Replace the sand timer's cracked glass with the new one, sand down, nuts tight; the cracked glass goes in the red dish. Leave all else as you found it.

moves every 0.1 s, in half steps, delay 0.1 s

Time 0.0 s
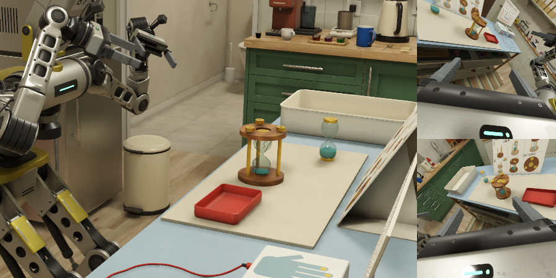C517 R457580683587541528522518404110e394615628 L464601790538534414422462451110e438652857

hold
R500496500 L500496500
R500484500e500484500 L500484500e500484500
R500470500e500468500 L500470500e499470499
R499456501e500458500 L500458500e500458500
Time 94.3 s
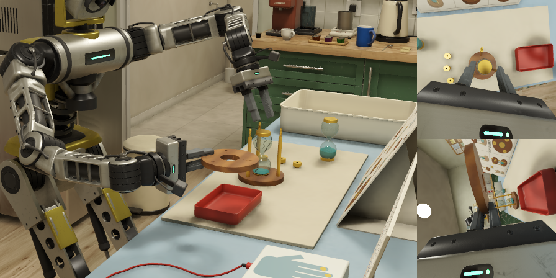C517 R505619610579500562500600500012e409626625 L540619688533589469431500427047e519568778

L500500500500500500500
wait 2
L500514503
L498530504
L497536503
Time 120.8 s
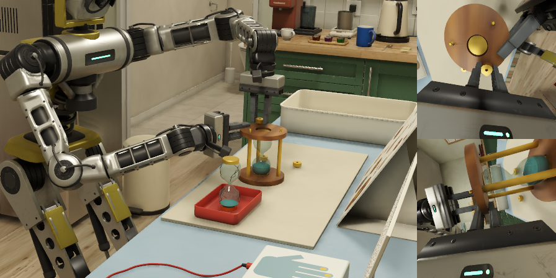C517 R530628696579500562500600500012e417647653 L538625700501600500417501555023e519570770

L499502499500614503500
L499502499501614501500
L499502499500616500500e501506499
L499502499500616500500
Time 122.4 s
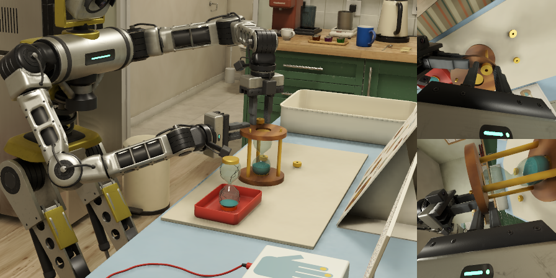C517 R530628696579500562500600500012e417647653 L538625700500600500587500550034e520574770

L500498500500452500500
L500500500500408500500
L500500500500388500500
L500500500500384500500
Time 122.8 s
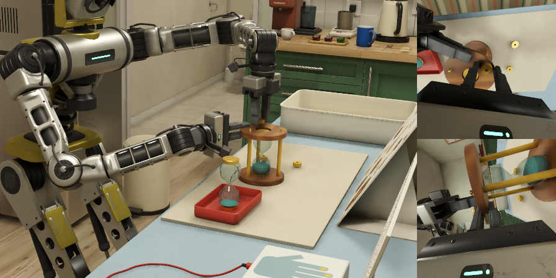C517 R530628696579500562500600500012e417647653 L538625700500600500555500583034e519573770

L500500500500384500500
L500500500500384500500e497486500
L500500500500384500500
L499498499500384500500
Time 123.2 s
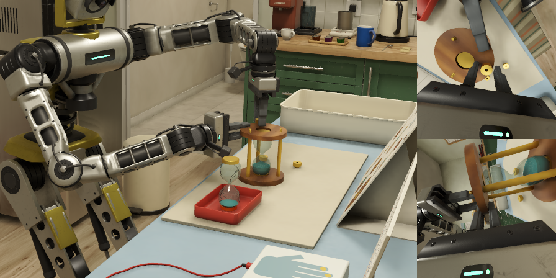C517 R530628696579500562500600500012e417647653 L538625700500600500471500596034e519572770

L500500500500384500500
L500500500500384500500
L500500500500384500500e496486501
L500500500500384500500
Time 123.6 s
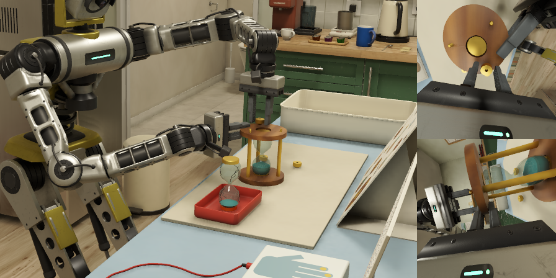C517 R530628696579500562500600500012e417647653 L538625700500600500408500539034e519570770

L500500500500384500500
L500500500500384500500
L500500500501384499500
L500500500501384499500
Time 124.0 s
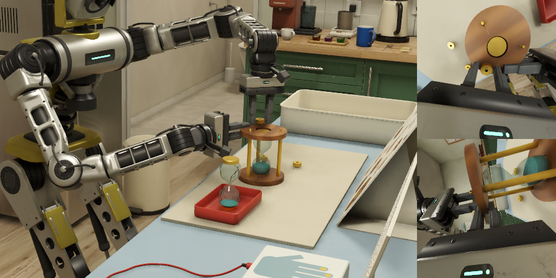C517 R530628696579500562500600500012e417647653 L538625700500600500411500454034e518568770

L500500500500384500500e496486498
L500500500500384500500
L500500500500384500500
L500500500500384500500
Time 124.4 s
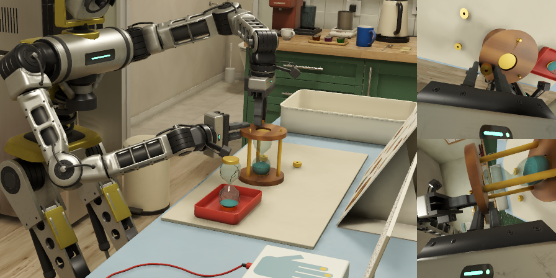C517 R530628696579500562500600500012e417647653 L538625700500600500479500402034e517565769

L500500500500384500500e493482495
L500500500500384500500
L500498500500384500500
L500500500500384500500
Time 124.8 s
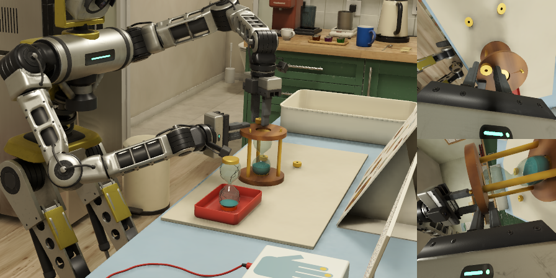C517 R530628696579500562500600500012e417647653 L538625700500600500562500421034e516562769

L500500500500384500500
L500500500500392500466
L500498500500432500500
hold
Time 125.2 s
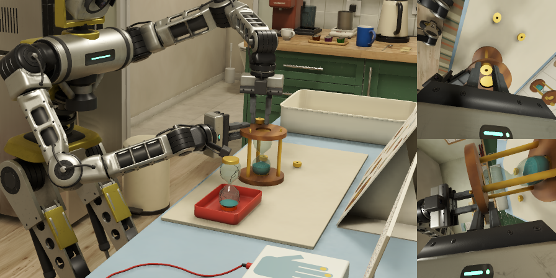C517 R530628696579500562500600500012e417647653 L538625700501600500600499490024e515559768

hold
L500500500501508501500
L500500500501550501500
L500500500500594500500e504508502
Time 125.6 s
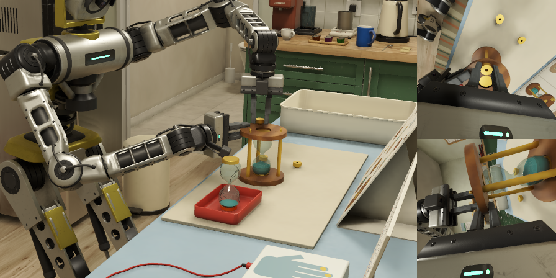C517 R530628696579500562500600500012e417647653 L538625700500600500599500487024e515559768

L500500500500614500500
L499500499500618500500
L500500500500618500500
L500500500500618500500
